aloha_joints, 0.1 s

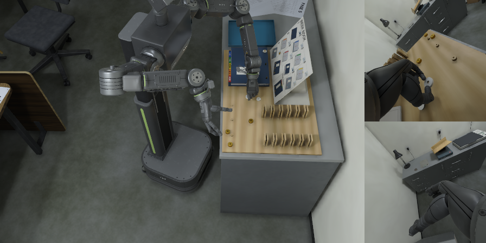R joints -4 127 15 128 -105 67 0, 496 -345 516, 83 20 -53, -4 -91 -41, 81, tips 13 -10 103, 18 89 104, 3 90 105, -11 90 102, -24 88 86. L joints 60 51 -104 95 -94 22 148, 443 159 51, 1 1 -100, -37 93 0, 9, tips 15 -24 90, 15 -53 92, 5 -37 55, -8 -35 49, -18 -34 45. Torso joints 892. Base. Camera 765 -1049 1624, -31 48 -82, 89 44 -8
[1.053, 0.883, -1.809, 1.653, -1.644, 0.383, 2.590, 0.11, 0.015, -0.024, 0.090, 0.015, -0.053, 0.092, 0.005, -0.037, 0.055, -0.008, -0.035, 0.049, -0.018, -0.034, 0.045, -0.067, 2.210, 0.268, 2.241, -1.832, 1.163, -0.001, 1.00, 0.013, -0.010, 0.103, 0.018, 0.089, 0.104, 0.003, 0.090, 0.105, -0.011, 0.090, 0.102, -0.024, 0.088, 0.086, 0.892, 0.000, 0.000, 0.000]

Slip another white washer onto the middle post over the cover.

[1.030, 1.015, -1.731, 1.646, -1.382, 0.454, 2.268, 0.07, 0.014, -0.025, 0.089, 0.015, -0.050, 0.091, 0.005, -0.037, 0.057, -0.008, -0.035, 0.051, -0.018, -0.034, 0.046, -0.068, 2.211, 0.269, 2.241, -1.832, 1.163, 0.000, 1.00, 0.013, -0.010, 0.103, 0.018, 0.089, 0.104, 0.003, 0.090, 0.105, -0.011, 0.090, 0.102, -0.024, 0.088, 0.086, 0.892, 0.000, 0.000, 0.000]
